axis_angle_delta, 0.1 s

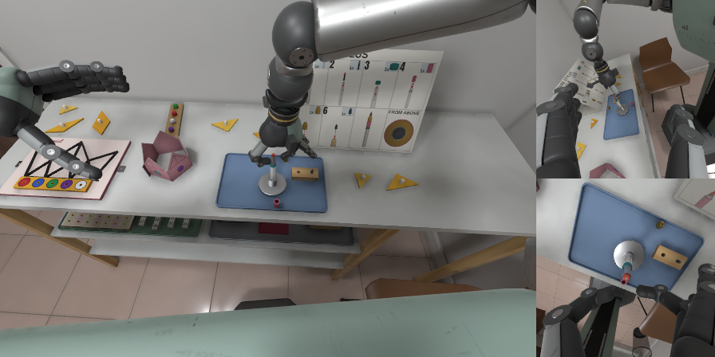R 488 -48 146, 4 7 -100, 34 -94 -5, 27, tips 0 -23 129, 23 98 133, 0 21 131, -23 96 135. L 405 224 362, -4 -93 -36, -90 19 -40, 126, tips 0 76 145, 23 -74 147, 0 -74 147, -23 -74 147. Camera 125 -3 605, 56 -4 -83, -7 -100 0

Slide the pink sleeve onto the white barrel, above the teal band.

right position: -1.4 -0.2 -2.2; rotation: 0.08 -0.47 0.88 8.4; gripper: 2.9; thumb: 0.0 -0.1 0.0; index: 0.0 0.4 -0.3; middle: 0.0 0.0 0.0; ring: 0.0 0.6 -0.5
left position: 0.0 0.0 0.0; rotation: 0.91 -0.37 0.16 0.1
